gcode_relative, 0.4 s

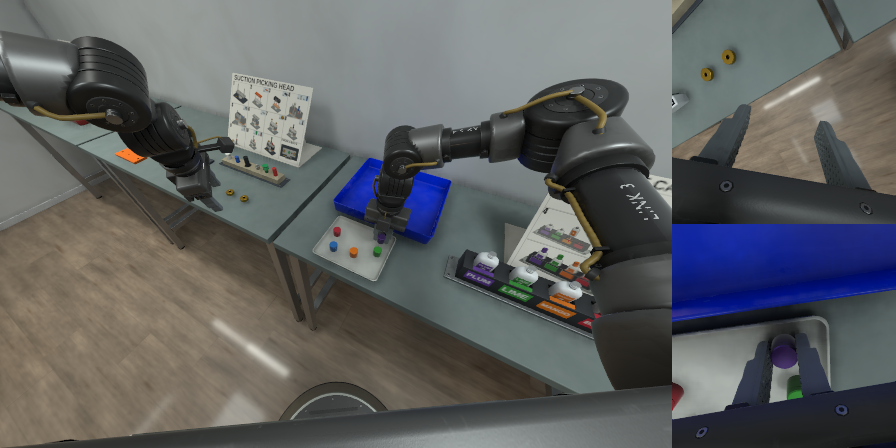R 540 -172 21, 0 0 -100, -47 -88 0, 23. L 576 261 183, 34 0 -94, -92 -20 -34, 62. Base. Camera 129 -6 543, 67 -5 -74, -7 -100 0

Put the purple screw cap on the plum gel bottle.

T1 G91 G1 X-6.5 Y-13.6 Z38.0 A-1.8 B-3.6 C16.8 S0.0
